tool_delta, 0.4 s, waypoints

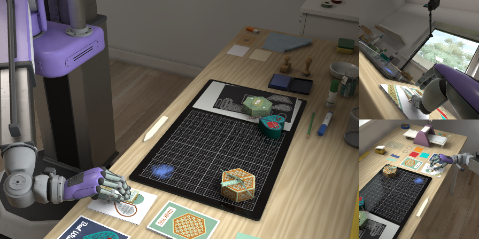R -129 748 797, 76 64 8, 64 -77 7, 23, tips 15 30 121, 21 67 123, 4 68 123, -12 68 120, -28 70 108. Camera 777, 1 55 83, 100 -2 0

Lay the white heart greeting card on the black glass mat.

R523474472500500500505t500495501i500500500m500499499r500500500l500500500
